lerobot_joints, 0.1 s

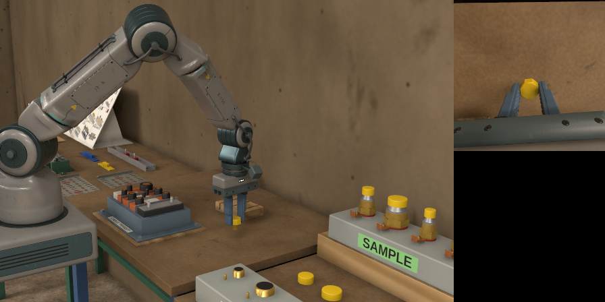R joints 42 44 35 108 -39 39 -80, 531 -137 63, 1 -1 -100, -100 -10 0, 28. Torso joints 575. Base. Camera -293 -1347 629, 53 81 -26, 84 -55 1
{"j1.pos": 42.4, "j2.pos": 43.9, "j3.pos": 34.6, "j4.pos": 108.5, "j5.pos": -38.9, "j6.pos": 39.5, "j7.pos": -79.7, "grip.pos": 26, "t1.pos": 574.9, "forward.pos": 0.0, "left.pos": 0.0, "turn_left.pos": 0.0}

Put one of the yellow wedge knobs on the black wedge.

{"j1.pos": 41.7, "j2.pos": 37.8, "j3.pos": 35.9, "j4.pos": 117.0, "j5.pos": -37.4, "j6.pos": 36.8, "j7.pos": -74.9, "grip.pos": 0, "t1.pos": 574.9, "forward.pos": 0.0, "left.pos": 0.0, "turn_left.pos": 0.0}
